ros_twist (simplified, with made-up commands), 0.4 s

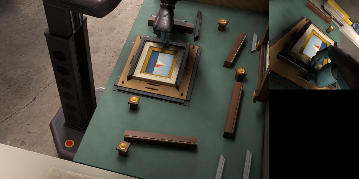R 326 91 49, 2 -3 -100, 11 -99 3, 21, tips 15 27 124, 24 63 125, 7 63 125, -10 42 56, -22 42 51. Base. Camera 629 -1014 1043, -25 61 -75, 93 38 0

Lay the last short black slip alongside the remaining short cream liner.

twist: {linear: {x: 0.014, y: 0.032, z: 0.055}, angular: {x: 0.00, y: 0.00, z: 0.29}}
gripper: {position: 0.030}
thumb: {thumb_x: 0.000, thumb_y: -0.002, thumb_z: 0.000}
index: {index_x: 0.000, index_y: 0.009, index_z: 0.000}
middle: {middle_x: 0.000, middle_y: 0.009, middle_z: 0.000}
ring: {ring_x: 0.000, ring_y: -0.002, ring_z: 0.020}
little: {little_x: 0.001, little_y: -0.005, little_z: 0.016}
cmd_vel: {linear: {x: 0.000, y: 0.000}, angular: {z: 0.000}}
